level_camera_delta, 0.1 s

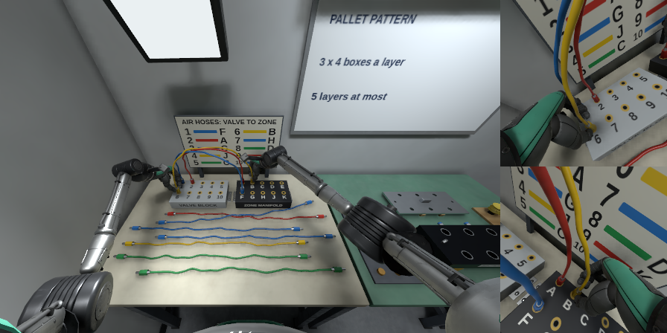R 14 532 547, -18 98 -4, -22 0 98, 19, tips 15 30 124, 24 64 125, 6 64 125, -10 41 65, -21 39 59. L -318 530 485, 18 98 -1, -8 0 -100, 19, tips 15 -30 125, 24 -64 125, 6 -64 126, -10 -41 66, -21 -39 60. Base. Head 0 40. Camera 617, 0 65 76, 100 0 0

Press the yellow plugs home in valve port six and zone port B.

R500499500500500500497t500503500i500499500m500498500r500500500l499500500 L500500500500500500496t500496500i500503500m501503500r500500500l500500500 B500500500
